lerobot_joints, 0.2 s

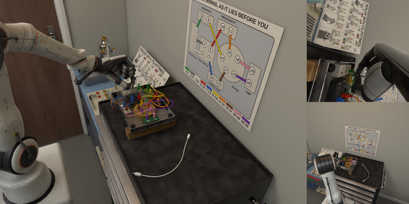R joints -47 3 126 -104 43 41, 568 268 104, 61 -52 -60, 65 76 -1, 0, tips 24 53 154, 26 79 156, 9 64 89, -14 61 79, -31 60 72. Torso joints 527. Base. Camera 238 -651 740, 34 72 -60, 91 -42 0
{"j1.pos": -46.6, "j2.pos": 2.9, "j3.pos": 126.2, "j4.pos": -103.6, "j5.pos": 43.5, "j6.pos": 40.6, "grip.pos": 0, "thumb_x.pos": 24.0, "thumb_y.pos": 52.7, "thumb_z.pos": 154.2, "index_x.pos": 26.4, "index_y.pos": 79.3, "index_z.pos": 156.5, "middle_x.pos": 9.3, "middle_y.pos": 63.9, "middle_z.pos": 89.0, "ring_x.pos": -14.4, "ring_y.pos": 60.7, "ring_z.pos": 79.4, "little_x.pos": -31.3, "little_y.pos": 59.9, "little_z.pos": 72.3, "t1.pos": 527.2, "forward.pos": 0.0, "left.pos": 0.0, "turn_left.pos": 0.0}

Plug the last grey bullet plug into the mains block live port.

{"j1.pos": -46.5, "j2.pos": 4.1, "j3.pos": 126.7, "j4.pos": -106.0, "j5.pos": 43.5, "j6.pos": 43.5, "grip.pos": 0, "thumb_x.pos": 26.0, "thumb_y.pos": 60.7, "thumb_z.pos": 151.2, "index_x.pos": 27.4, "index_y.pos": 71.3, "index_z.pos": 152.5, "middle_x.pos": 9.3, "middle_y.pos": 63.9, "middle_z.pos": 90.0, "ring_x.pos": -14.4, "ring_y.pos": 60.7, "ring_z.pos": 80.4, "little_x.pos": -30.3, "little_y.pos": 58.9, "little_z.pos": 73.3, "t1.pos": 527.2, "forward.pos": 0.0, "left.pos": 0.0, "turn_left.pos": 0.0}
